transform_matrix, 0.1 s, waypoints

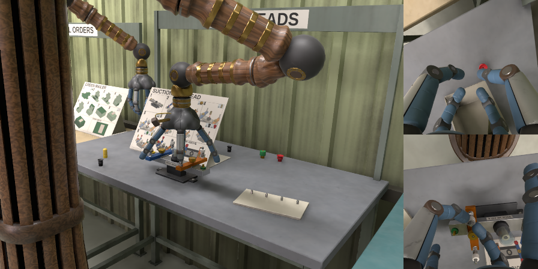R 359 -154 100, 0 0 -100, 78 62 0, 14, tips 0 -16 164, 130 0 170, 0 18 164, -121 0 175. L 686 396 138, 0 0 -100, 93 36 0, 42, tips 0 31 179, 31 0 178, 0 -30 179, -30 0 179. Base. Camera -524 -940 507, 76 60 -26, 63 -78 3
right matrix: -0.624 0.781 0.001 0.359 0.781 0.624 0.002 -0.154 0.000 0.002 -1.000 0.100; gripper: 0.014; thumb: 0.000 -0.016 0.164; index: 0.130 0.000 0.170; middle: 0.000 0.018 0.164; ring: -0.121 0.000 0.175
left matrix: -0.364 0.931 -0.002 0.686 0.931 0.364 0.003 0.396 0.004 -0.001 -1.000 0.138; gripper: 0.042; thumb: 0.000 0.031 0.179; index: 0.031 0.000 0.178; middle: 0.000 -0.030 0.179; ring: -0.030 0.000 0.179
base: 0.000 0.000 0.000

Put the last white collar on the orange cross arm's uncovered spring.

right matrix: -0.624 0.782 0.001 0.359 0.782 0.624 0.002 -0.153 0.000 0.002 -1.000 0.111; gripper: 0.018; thumb: 0.000 -0.019 0.163; index: 0.129 0.000 0.170; middle: 0.000 0.020 0.163; ring: -0.122 0.000 0.174
left matrix: -0.358 0.934 -0.002 0.686 0.934 0.358 0.004 0.396 0.005 -0.001 -1.000 0.139; gripper: 0.043; thumb: 0.000 0.032 0.179; index: 0.031 -0.001 0.179; middle: -0.001 -0.031 0.179
